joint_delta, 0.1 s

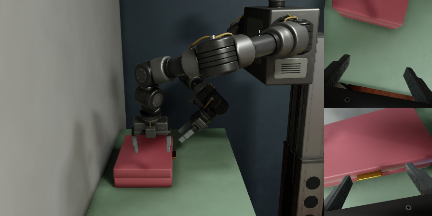R joints 49 14 -106 114 -11 -103 119, 421 -42 137, 74 -5 -67, -7 -100 -1, 100. L joints 88 42 -105 88 -63 10 43, 551 287 221, -2 -26 -97, -100 7 0, 100. Torso joints 940. Camera 546 1438 723, -3 -95 -30, -100 4 -2

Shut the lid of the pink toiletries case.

R445548615568540483350500 L500501500499501500499500
